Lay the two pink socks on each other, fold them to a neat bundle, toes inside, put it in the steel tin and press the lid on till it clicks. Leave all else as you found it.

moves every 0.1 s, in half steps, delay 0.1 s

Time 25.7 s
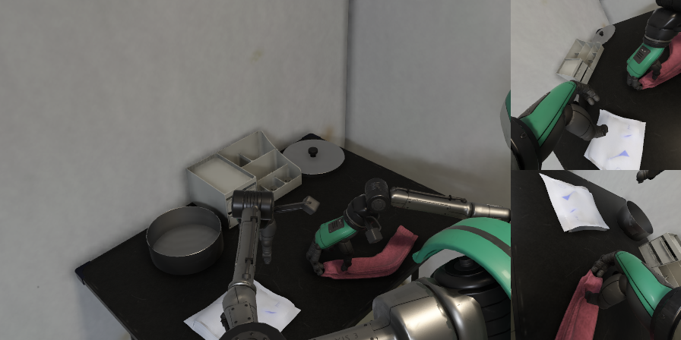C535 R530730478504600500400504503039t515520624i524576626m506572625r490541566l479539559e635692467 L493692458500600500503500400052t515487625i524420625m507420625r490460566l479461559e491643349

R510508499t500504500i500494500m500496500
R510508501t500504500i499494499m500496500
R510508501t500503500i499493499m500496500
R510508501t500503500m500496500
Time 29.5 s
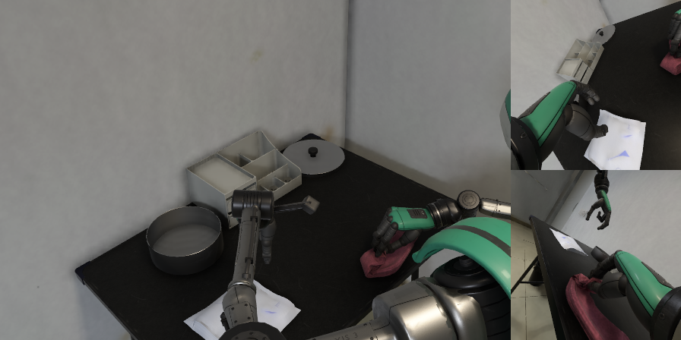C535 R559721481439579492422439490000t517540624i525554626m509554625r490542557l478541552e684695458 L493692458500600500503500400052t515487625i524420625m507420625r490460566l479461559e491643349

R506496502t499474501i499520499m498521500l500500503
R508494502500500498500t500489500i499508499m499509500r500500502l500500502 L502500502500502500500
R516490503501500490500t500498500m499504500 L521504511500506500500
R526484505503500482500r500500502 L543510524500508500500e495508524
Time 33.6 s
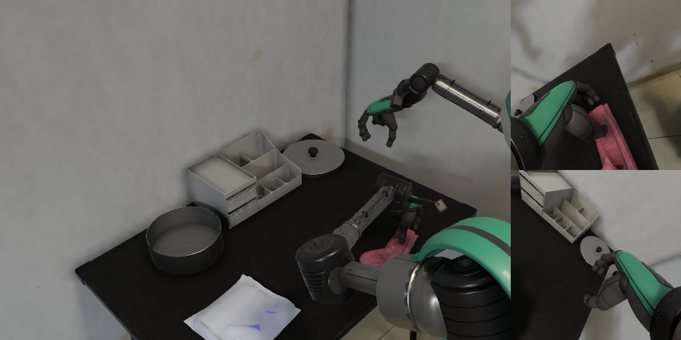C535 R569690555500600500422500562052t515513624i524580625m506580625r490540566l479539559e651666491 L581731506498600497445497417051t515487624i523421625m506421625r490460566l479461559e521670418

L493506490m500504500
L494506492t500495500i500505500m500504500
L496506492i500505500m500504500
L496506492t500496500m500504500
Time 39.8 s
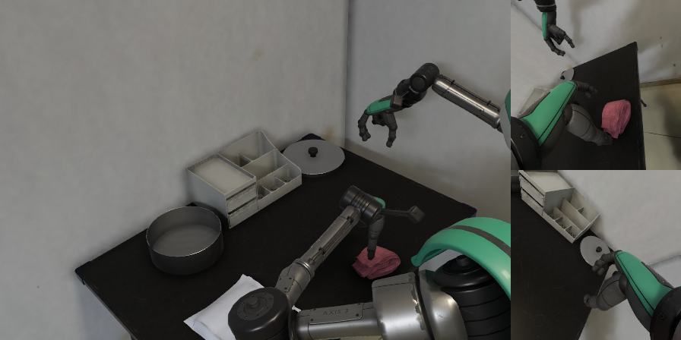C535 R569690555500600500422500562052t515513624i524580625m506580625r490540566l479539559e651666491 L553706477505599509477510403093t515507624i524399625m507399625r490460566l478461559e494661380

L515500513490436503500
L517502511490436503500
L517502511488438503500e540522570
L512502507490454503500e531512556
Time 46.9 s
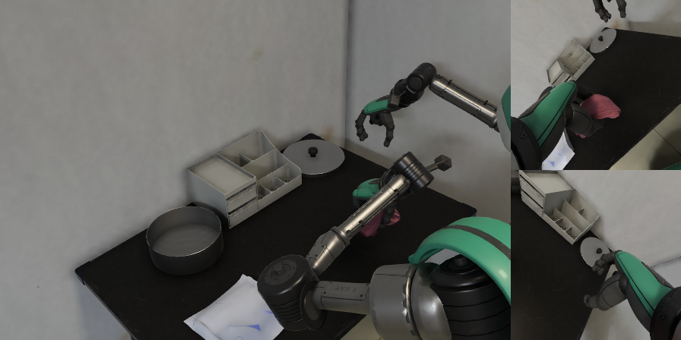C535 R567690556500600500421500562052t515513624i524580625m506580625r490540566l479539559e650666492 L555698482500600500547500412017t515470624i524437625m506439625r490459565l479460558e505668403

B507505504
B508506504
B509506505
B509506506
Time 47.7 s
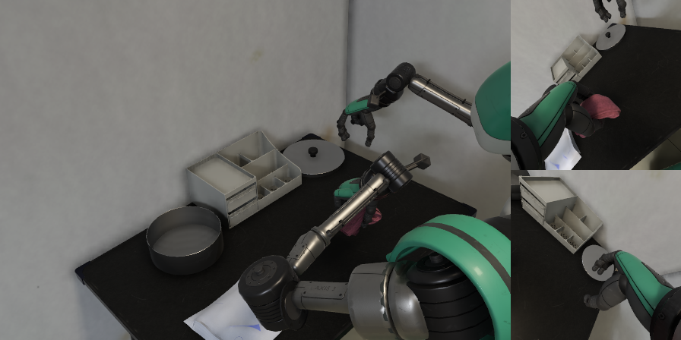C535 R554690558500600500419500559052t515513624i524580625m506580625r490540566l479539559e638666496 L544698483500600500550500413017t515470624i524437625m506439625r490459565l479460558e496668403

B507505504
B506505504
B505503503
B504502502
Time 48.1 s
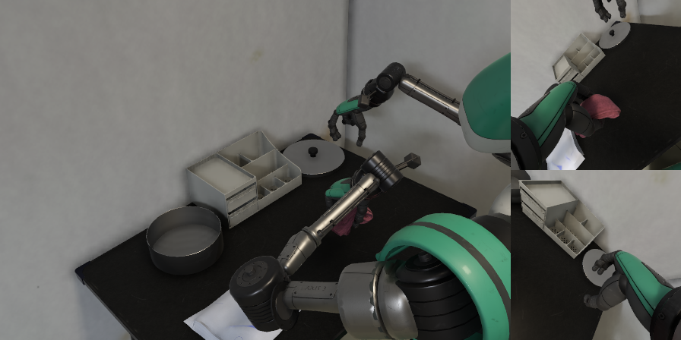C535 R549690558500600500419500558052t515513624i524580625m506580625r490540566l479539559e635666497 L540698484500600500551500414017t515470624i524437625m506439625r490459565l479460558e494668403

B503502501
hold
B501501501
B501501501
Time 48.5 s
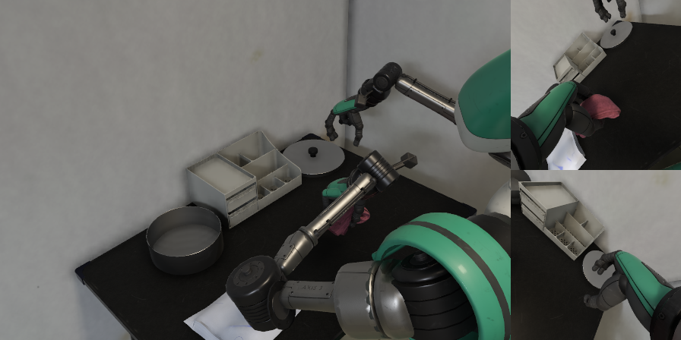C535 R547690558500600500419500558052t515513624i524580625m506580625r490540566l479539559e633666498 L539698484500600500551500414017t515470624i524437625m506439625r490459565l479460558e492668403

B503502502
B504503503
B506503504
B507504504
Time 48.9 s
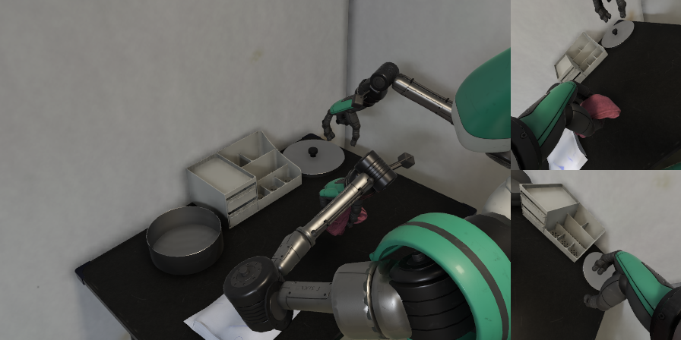C535 R545690559500600500418500558052t515513624i524580625m506580625r490540566l479539559e631666499 L537698484500600500552500414017t515470624i524437625m506439625r490459565l479460558e491668403

B508505504
B508506504
B508506505
B508506505
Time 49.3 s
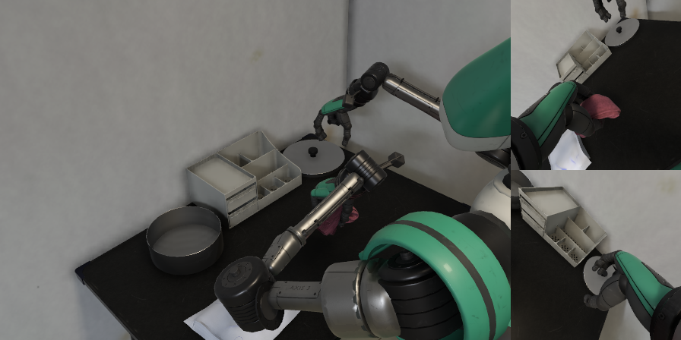C535 R539690559500600500418500557052t515513624i524580625m506580625r490540566l479539559e626666501 L532698485500600500553500415017t515470624i524437625m506439625r490459565l479460558e487668403

B508506505
B508506505
B508505505
B508505505
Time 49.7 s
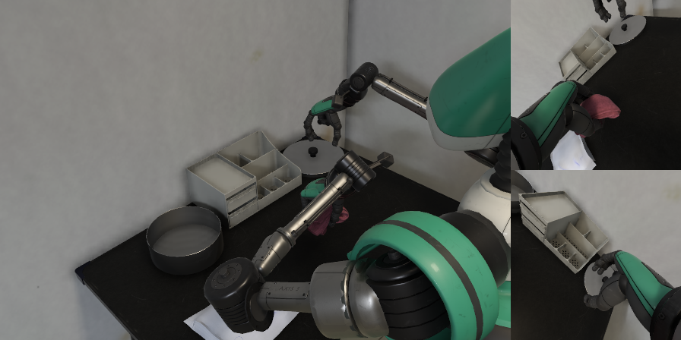C535 R532690560500600500417500555052t515513624i524580625m506580625r490540566l479539559e621666502 L527698485500600500554500416017t515470624i524437625m506439625r490459565l479460558e483668403

B507504504
B505504503
B503503502
B502502502
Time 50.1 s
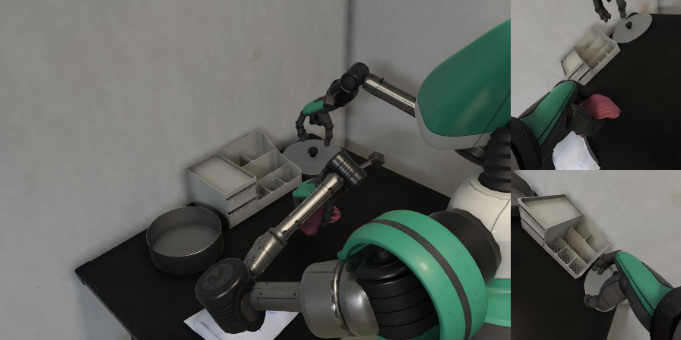C535 R528690560500600500416500554052t515513624i524580625m506580625r490540566l479539559e616666504 L523698486500600500555500416017t515470624i524437625m506439625r490459565l479460558e480668402

hold
B501500500
B502501500
B503502502
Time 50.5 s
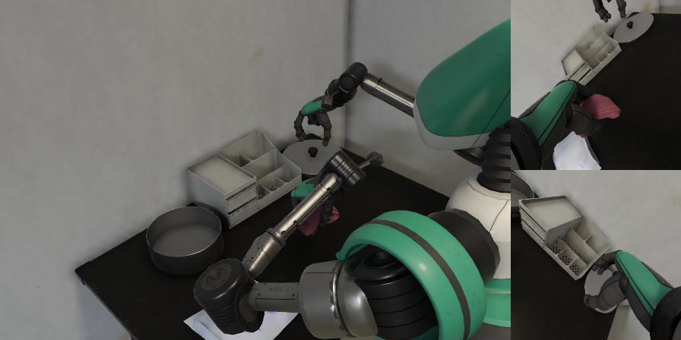C535 R527690560500600500416500554052t515513624i524580625m506580625r490540566l479539559e615666504 L522698486500600500555500417017t515470624i524437625m506439625r490459565l479460558e479668402

B505503503
B506504504
B507505504
B507505504
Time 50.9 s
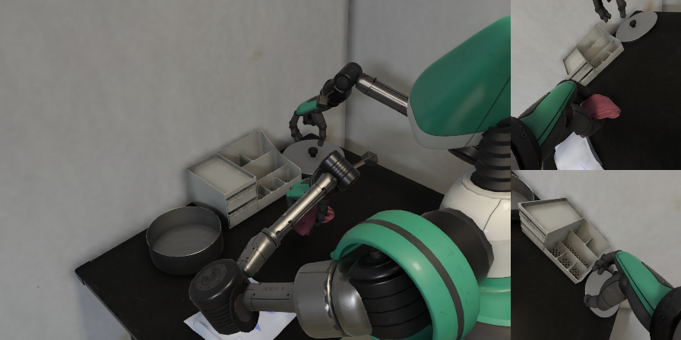C535 R523690561500600500416500553052t515513624i524580625m506580625r490540566l479539559e612666505 L519698486500600500556500417017t515470624i524437625m506439625r490459565l479460558e477668402

B508505504
B508506505
B509506506
B509506506
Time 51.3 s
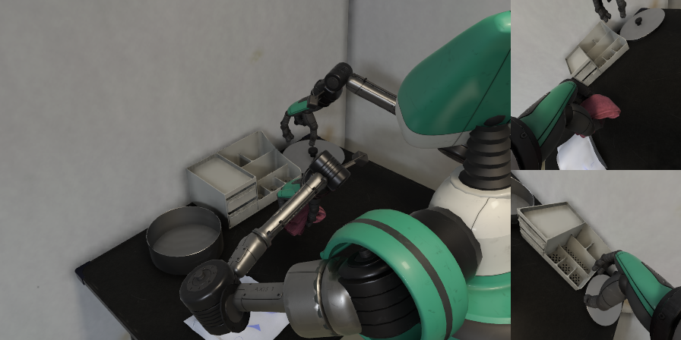C535 R517690561500600500415500552052t515513624i524580625m506580625r490540566l479539559e607666507 L514698486500600500557500418017t515470624i524437625m506439625r490459565l479460558e473668402

B508506505
B507506504
B507505504
B506504504
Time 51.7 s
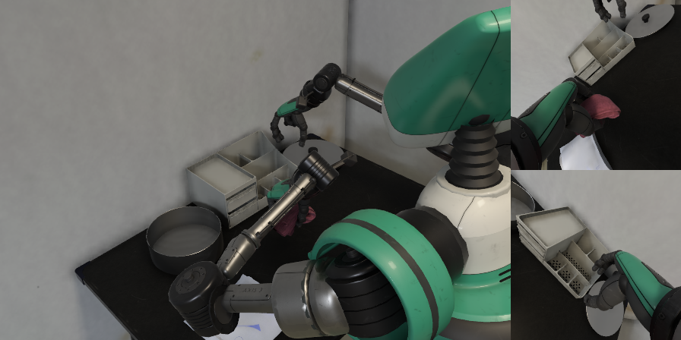C535 R510690561500600500414500551052t515513624i524580625m506580625r490540566l479539559e601666508 L508698486500600500558500419017t515470624i524437625m506439625r490459565l479460558e469668401

B505503503
B504502502
hold
B501501501
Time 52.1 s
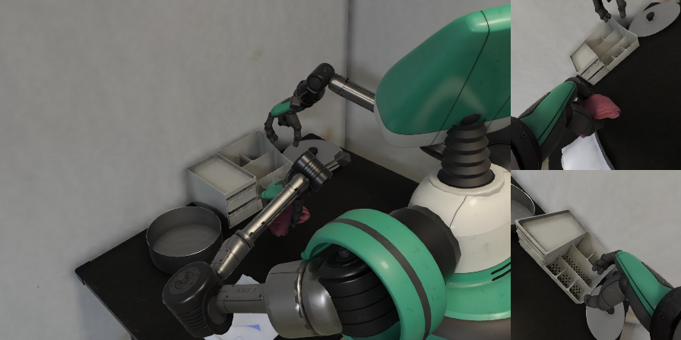C535 R507690561500600500414500550052t515513624i524580625m506580625r490540566l479539559e598666509 L505698487500600500559500419017t515470624i524437625m506439625r490459565l479460558e467668401

B501501501
B503502502
B504503502
B506504503
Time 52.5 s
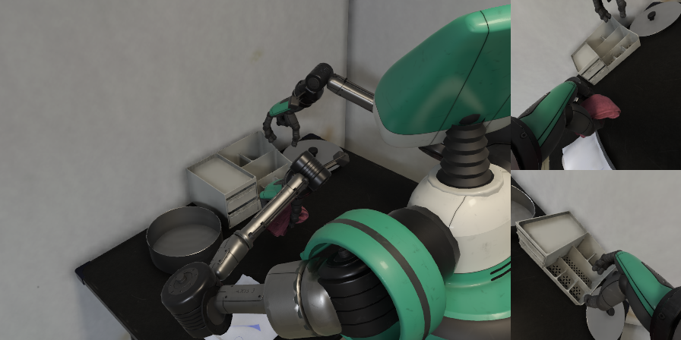C535 R505690561500600500413500550052t515513624i524580625m506580625r490540566l479539559e596666509 L504698486500600500559500419017t515470624i524437625m506439625r490459565l479460558e466668401

B507505504
B508505505
B508505505
B508506505
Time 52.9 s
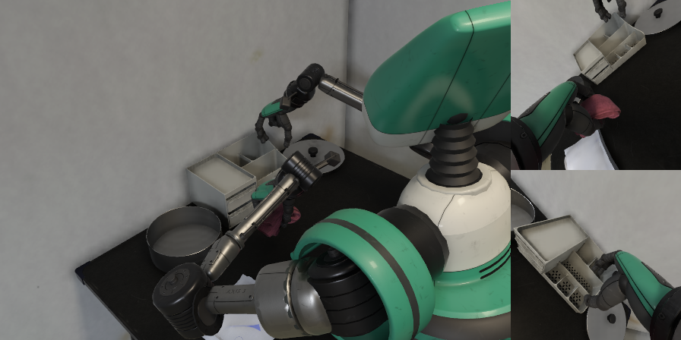C535 R500690561500600500413500549052t515513624i524580625m506580625r490540566l479539559e592666511 L500698487500600500560500420017t515470624i524437625m506439625r490459565l479460558e462668401

B508506505
B507505504
B507504504
B505504503
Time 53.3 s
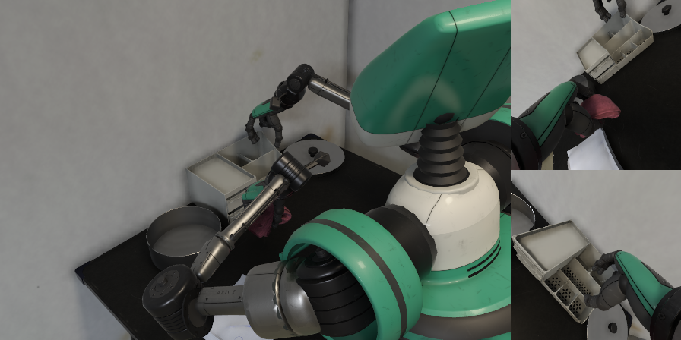C535 R493690561500600500412500548052t515513624i524580625m506580625r490540566l479539559e585666512 L494698487500600500561500421017t515470624i524437625m506439625r490459565l479460558e458668400

B504503503
hold
hold
hold
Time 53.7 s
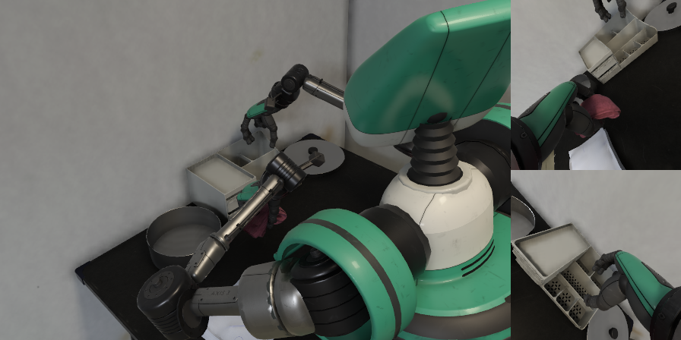C535 R491690561500600500412500547052t515513624i524580625m506580625r490540566l479539559e584666513 L492698486500600500562500421017t515470624i524437625m506439625r490459565l479460558e456668400

hold
R517500517500506500500t500501500i500499500m500499500 L472498509500502500500
R536502538500512500500 L441498519500506500500
R553504557500518500500t500511499i500495500m500495499r500500499l500500499 L415496528500508500500
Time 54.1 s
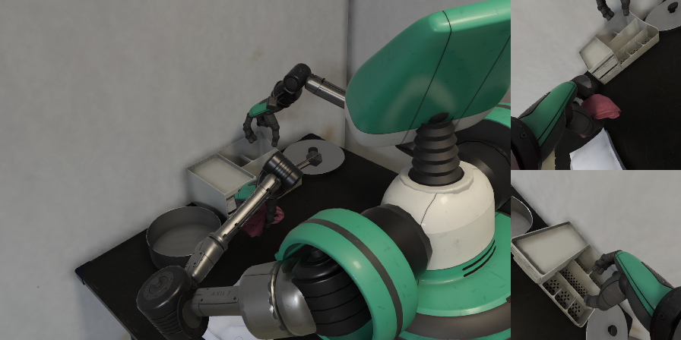C535 R494690564500600500413500550052t515513624i524580625m506580625r490540566l479539559e584666513 L489698488500600500561500421017t515470624i524437625m506439625r490459565l479460558e456667399

R563506565500520500500t500502500i500498500m500498500r500501500l500500501 L406494533500510500500
R570508571500522500500t500508499i500496500m500496499l500500501 L398494533500512500500
R568506571500522500500t501519496i499489499m500490498r500501498l500500498 L398496533502512500500e487478487
R566506571500522500500t500499500i500499500m500499500r500499500l501500500 L396496533502510500500e490478495
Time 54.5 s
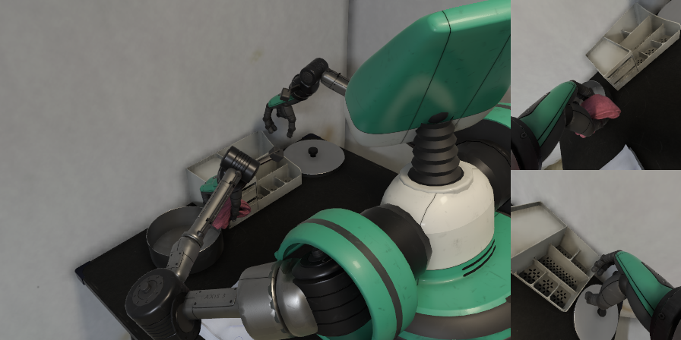C535 R507692577500600500422500562040t515520624i524576625m506576625r490541566l479539560e591666514 L469697495500600499554499416017t515470624i524437625m506439625r490459565l479460558e453664395

R566508569500522500500r500499501l500500501 L396494533502510500500e494482504
R563522565500520498500l500500501 L398496533502510500500e497486512
R559538561502516498500 L406496533502510500500e501486518
R549560550 L425496526500508500500e503488520
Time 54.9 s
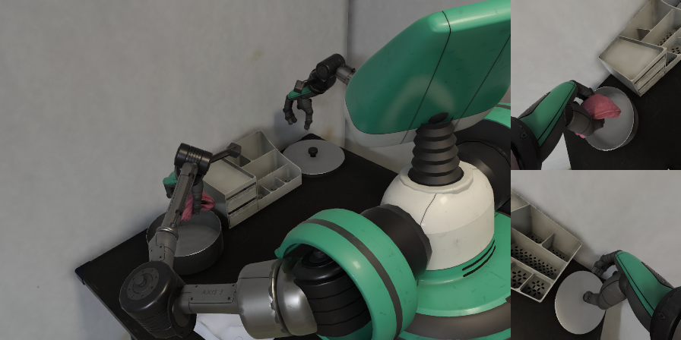C535 R520695592500600499432500573042t515519624i524575625m506576625r490540566l479539560e594664515 L447697502500600500548500412017t515470624i524437625m506439625r490459565l479460558e452660396

R538572536 L449496519502506502500e503490516
R527566523500502500500 L474498509
R519546515
R508524508
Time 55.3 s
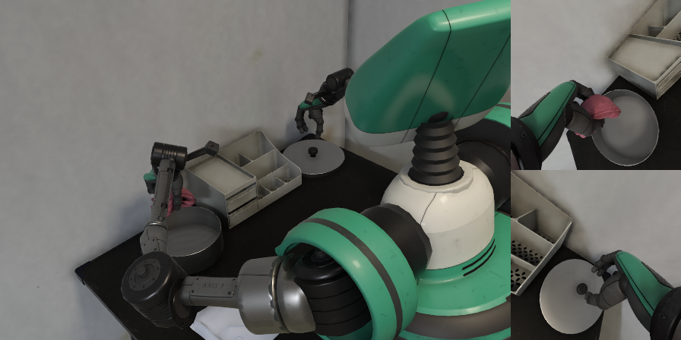C535 R528708599500600499434500575043t515518624i524576625m506576625r490540566l479539559e595666515 L438696506500600500545500411017t515470624i524437625m506439625r490459565l479460558e452658399

R504508502
hold
hold
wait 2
R500512498 L506526498
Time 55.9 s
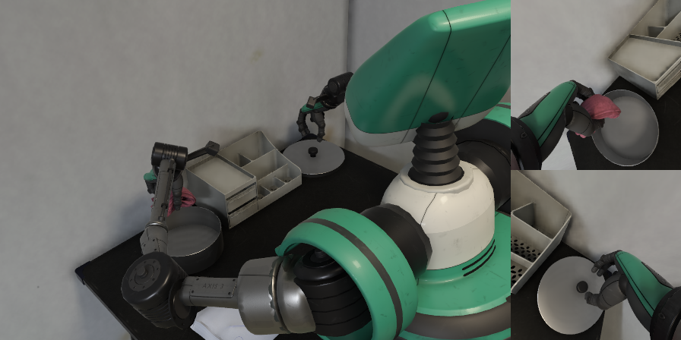C535 R528710600500600500434500575043t515518624i524576625m506576625r490540566l479539559e594666514 L438696506499600500545501411017t515470624i524437625m506439625r490459565l479460558e452658399

R502524496 L512554495
R502534496 L514576493
R502534496 L512578493
R502534496 L508578496
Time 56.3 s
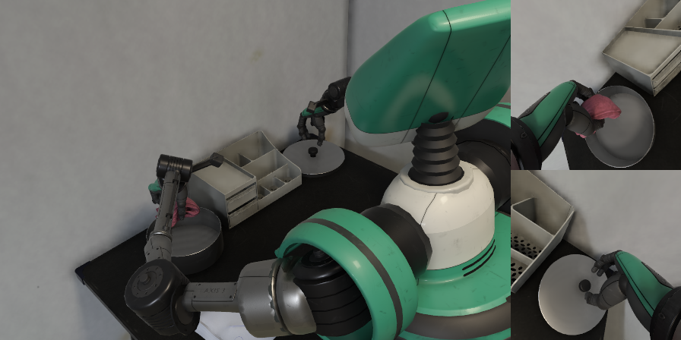C535 R529714600500600500434500575043t515518624i524576625m506576625r490540566l479539559e594668514 L439706505499600500545500411017t515470624i524437625m506439625r490459565l479460558e453662398

R500530496 L504574498
R500526498 L502562498
R500524498 L502550498
R502522500 L500540500500500500500
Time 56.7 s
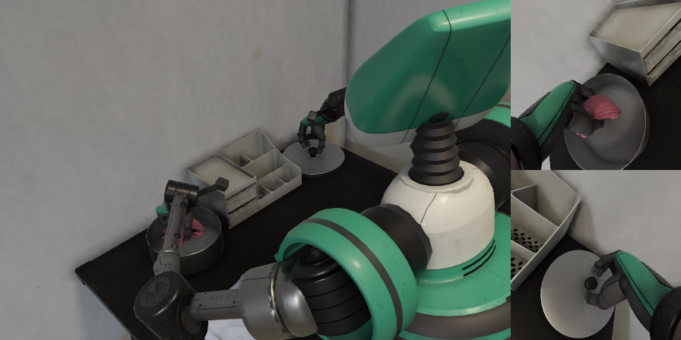C535 R529722599500600500434500575043t515518624i524576625m506576625r490540566l479539559e593670512 L440722504500600500545500411017t515470624i524437625m506439625r490459565l479460558e456669397

R502520500 L500534500
L500520500e500500502
R498502498500498500500
hold
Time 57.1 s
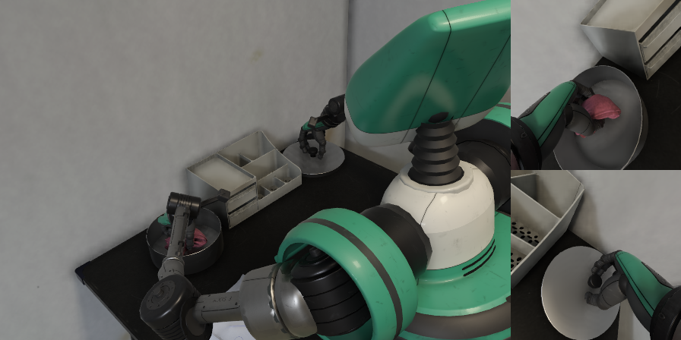C535 R529725599500600500434500575043t515518624i524576625m506576625r490540566l479539559e592670512 L441728504500600500545500411017t515470624i524437625m506439625r490459565l479460558e457670398

R500498500
hold
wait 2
Rt500506500i500495500m500495500 Lt500503501i500497501m500496501l500500501
Rt500512500i500489500m500490500 L500496500t500514502i500485502m500484502r500501501
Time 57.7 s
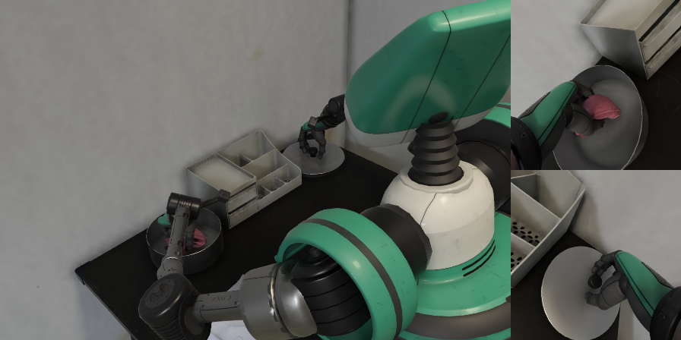C535 R529725599500600500434500575043t515518624i524576625m506576625r490540566l479539559e592670512 L440728504500600500545500411017t515471624i524437625m506439625r490459565l479460558e457670398

Rt500512500i500489500m500489500 Lt500527501i500472500m500472501
Rt500507500i500492500 L500496500t500528500i500472499m500471500
Rt501507498i500498499m500498499r500500499 L500496498m500480499
Rt502520493i499492497m500493496r500500497l500500498 Lm500491499
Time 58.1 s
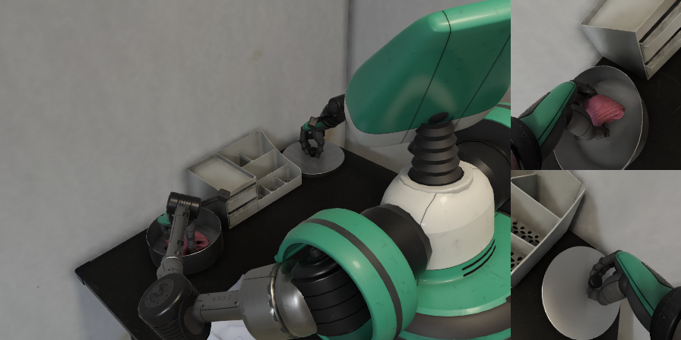C535 R529725599500600500434500575022t515528625i524565625m506565625r490540566l479539559e592670512 L440728504500600500545500411073t515497625i524408626m506409626r490460566l479460559e457670398

Rt504532486i498486494m499487493l501500497 L500496500
Ri497484494m499486493r500500497 L502496500
Rt503529487i497482494m499485494r500500497l501501497 L502496500
Ri497481494r500500497
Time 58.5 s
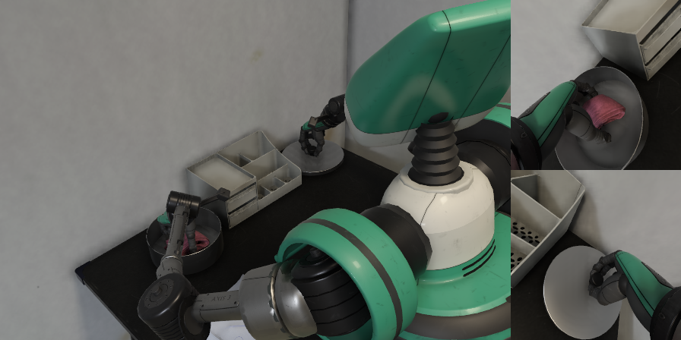C535 R529725599500600500433500575014t515534622i523565624m505563623r490540562l479539556e592670512 L441727504500600500545500411083t515503625i524405625m506404625r490460566l479460559e457670397

Rt503529487m500486495r500500497l500500498 L500496500
Rr500500497l500500498 L500492500
L500472500
Rr500501498l500501498 L500452500
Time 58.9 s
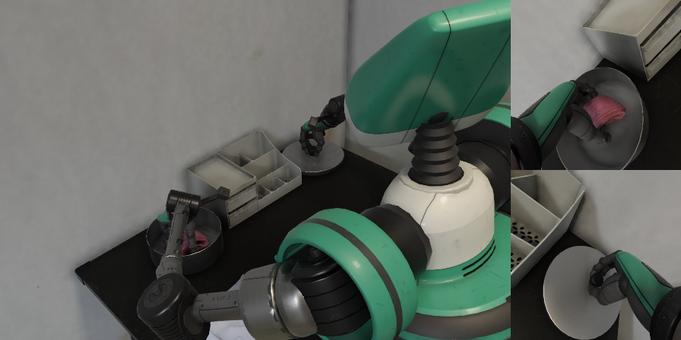C535 R529725599500600500434499575014t515534623i523564625m505562624r490540559l479540554e592670512 L441726504500600500545500411083t515503625i524405625m506404625r490460566l479460559e456669397

L500434500
R500496498 L500426498
R500476500r500501499l500501499 L500422492
R500452500 L499426482500504500500
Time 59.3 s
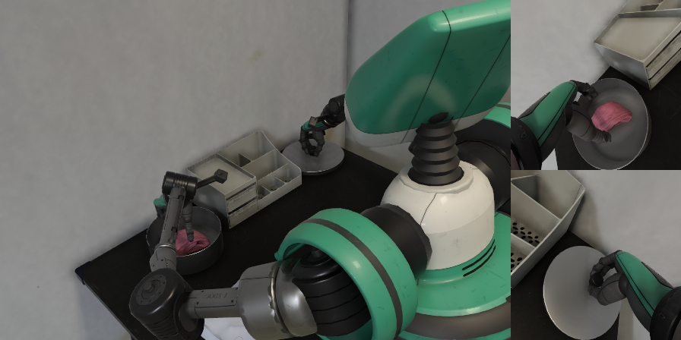C535 R529724599500600500434500575014t515534623i523564625m505562624r490541558l478541552e593671512 L441712504500600500545501411083t515503625i524405625m506404625r490460566l479460559e454666397

R500428502 L498438460500516500500
R500418502t504529487r499501499 L497454438500530498500
R498416500 L496468420500538498500
R498416500 L495476410500540498500e481476411
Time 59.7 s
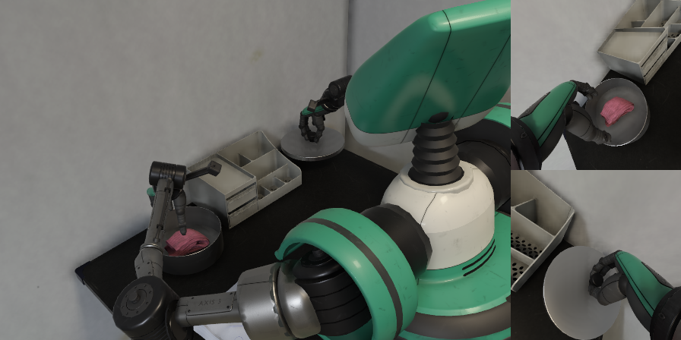C535 R529708599500600500433500575014t515534623i523564625m506562624r490542557l478542552e595667514 L440699492500600501528501404083t515503625i524405625m506404625r490460566l479460559e449660384

R500418500t504528487m500487494r500501499l500500499 L495480408500540500500
R500420502e505470512 L495480408498540500500
R500436502e503472510 L495480406498540498500
R500452500e500480506 L495480406500540498500
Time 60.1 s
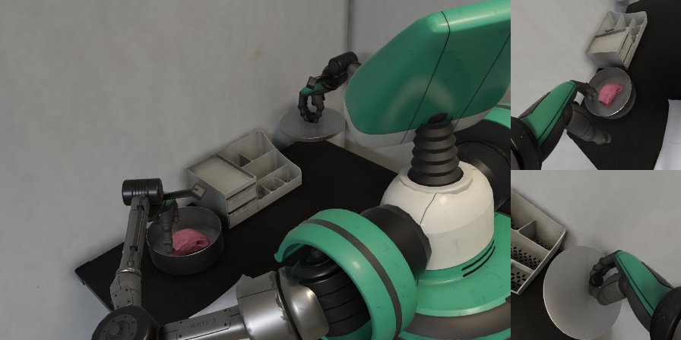C535 R529694599500600500433500575014t515534623i523564625m506562624r490543556l478542551e596662516 L439696475499600500503500400083t515503625i524405625m506404625r490460566l479460559e448657370

R500474498 L495480406500540498500
L495480410500538498500
R500500500 L496484426500532498500
L497488448498524498500
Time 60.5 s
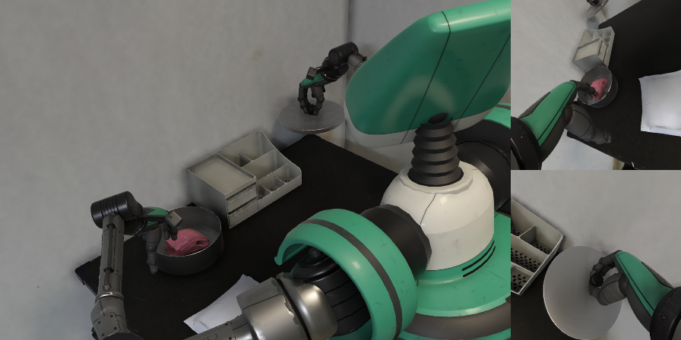C535 R529689599500600500433500575014t515534623i523564625m506562624r490543556l478542551e596660517 L438691455499600501474501403083t515503625i524405625m506404625r490460566l479460559e450650351

Rt503527488 L499494472498512498500
L497498490
hold
hold
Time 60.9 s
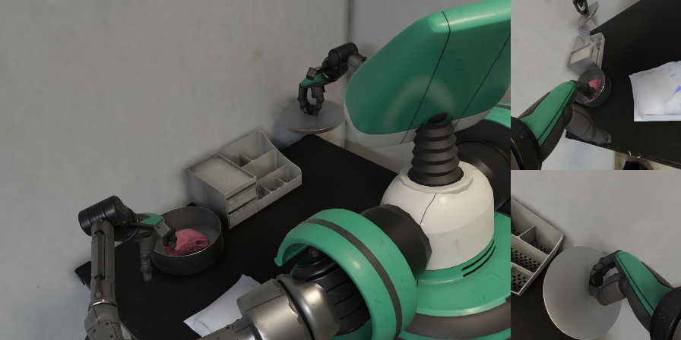C535 R529689599500600500433500575014t515534623i523564625m506562624r490543556l478542551e596660517 L437690451500600500469500405083t515503625i524405625m506404625r490460566l479460559e450649349

R483498481
R464498462500498500500
R445498441502496500500
R434496429500494500500
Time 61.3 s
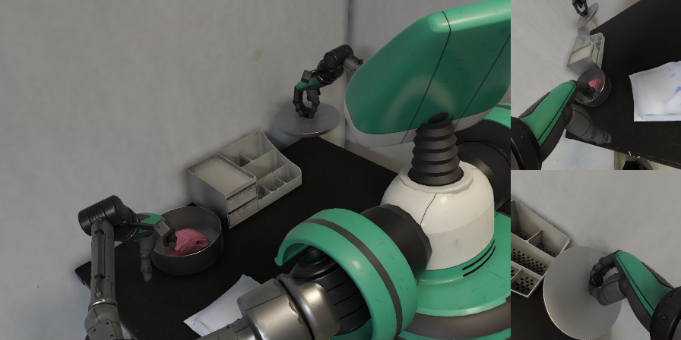C535 R524689594500600500433500574014t515534623i523564625m506562624r490543556l478542551e596661517 L437690451500600500469500405083t515503625i524405625m506404625r490460566l479460559e450649349

R428498420500494500500
R428498420500494500500
R426498420500492500500
R426496422500492502500
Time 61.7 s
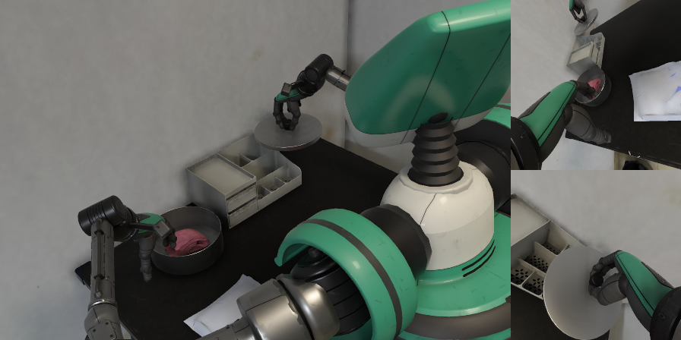C535 R508689577500600500429500571014t515534623i523564625m506562624r490543556l478542551e593666515 L437690451500600500469500405083t515503625i524405625m506404625r490460566l479460559e450649349

R426498420498494500500
R426498418498494500500e463504490
R426496418500494500500
R426496420500492500500
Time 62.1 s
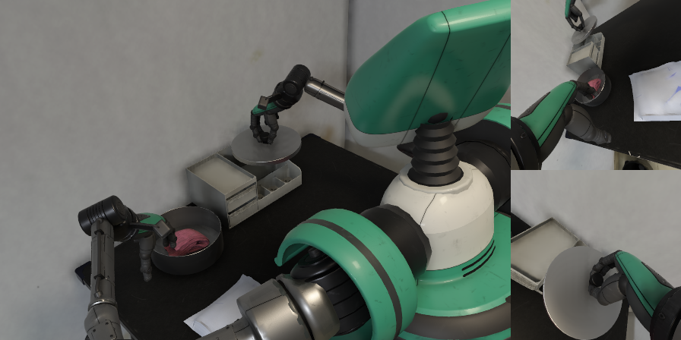C535 R491690558500600500426500567014t514534623i523564625m506562624r490543556l478542551e583668512 L437691451500600500469500405083t515503625i524405625m506404625r490460566l479460559e450649349

R426496420500492502500
R428498420500494502500
R428498418500494500500t504526489
R426498418500494500500
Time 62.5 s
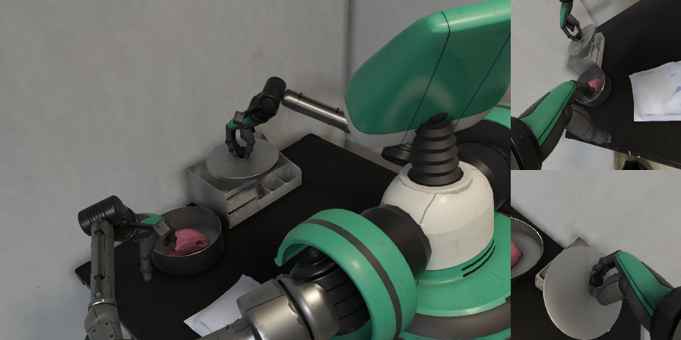C535 R475689541500600500422500563014t514534623i523564625m506562624r490543556l478542551e572668507 L437690451500600500469500405083t515503625i524405625m506404625r490460566l479460559e450649349

R426498418500492500500
R426498420500492500500
R428498420500494500500
R428498418500494502500
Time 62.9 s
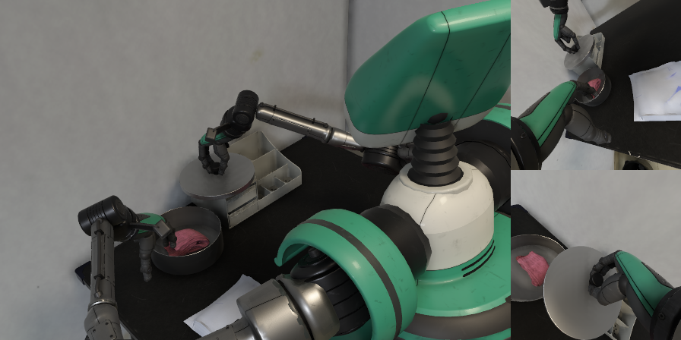C535 R459689525500600500419500559014t515534623i523564625m506562624r490543556l478542551e559666500 L437690451500600500469500405083t515503625i524405625m506404625r490460566l479460559e450649349

R428504420500492502500e444478459
R430512426500492500500e448470463
R447532447e465474476
R466554472500498502500e481486487
